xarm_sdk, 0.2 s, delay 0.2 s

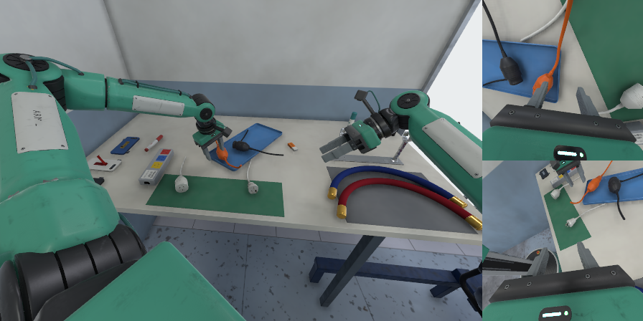R 624 164 210, -45 62 -64, 89 38 -25, 59. L 541 545 83, 22 4 -97, -97 10 -22, 59. Camera 122 58 538, 60 51 -62, 64 -77 0
right.set_servo_cartesian([623.6, 164.2, 209.7, -158.4, -46.4, 97.4])
right.set_gripper_position(455)
left.set_servo_cartesian([541.5, 544.9, 83.3, -167.4, 3.7, -95.0])
left.set_gripper_position(452)

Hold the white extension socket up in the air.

right.set_servo_cartesian([606.4, 173.4, 214.1, -177.4, -44.7, 121.0])
left.set_servo_cartesian([456.7, 538.8, 80.1, -173.9, 2.8, -108.6])
